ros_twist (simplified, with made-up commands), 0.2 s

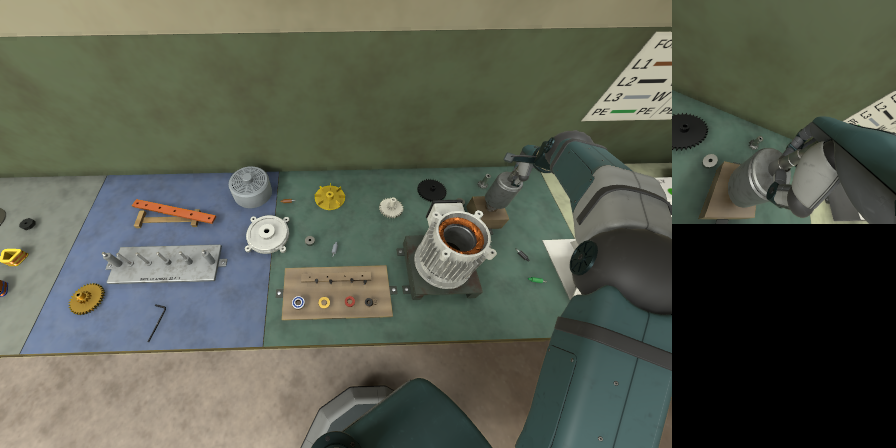R 679 435 977, -1 0 -100, 83 56 0, 7, tips 17 31 107, 18 61 108, 6 45 68. Base. Head 58 58. Camera -23 231 1609, 28 45 -85, 85 -53 0

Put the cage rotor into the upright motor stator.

twist: {linear: {x: 0.002, y: 0.002, z: 0.006}, angular: {x: 0.00, y: 0.00, z: 0.00}}
gripper: {position: 0.000}
thumb: {thumb_x: -0.001, thumb_y: -0.006, thumb_z: 0.003}
index: {index_x: 0.000, index_y: 0.002, index_z: 0.008}
middle: {middle_x: 0.000, middle_y: 0.000, middle_z: -0.005}
cmd_vel: {linear: {x: 0.000, y: 0.000}, angular: {z: 0.00}}
head: {pan: 0.00, tilt: 0.00}
